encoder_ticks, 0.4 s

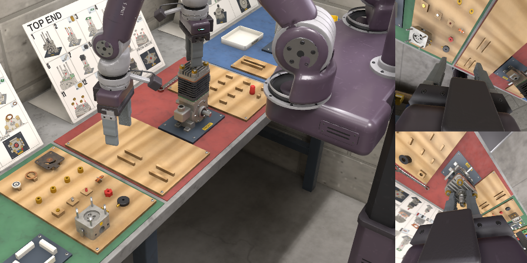R joints -26 32 31 82 0 35 150, 443 -3 1069, 0 0 -100, -83 56 0, 26. L joints 20 35 26 97 0 22 1, 422 318 1034, 0 0 -100, 34 -94 0, 68. Torso joints 897. Base. Camera -291 1036 1771, 46 -66 -59, -82 -58 2
1752,2411,2403,2985,2044,2441,3757,26,2271,2447,2346,3147,2048,2297,2055,68,897,0,0,2048

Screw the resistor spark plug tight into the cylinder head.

1754,2408,2404,2989,2052,2437,3135,26,2271,2447,2346,3147,2048,2297,2055,68,897,0,0,2048
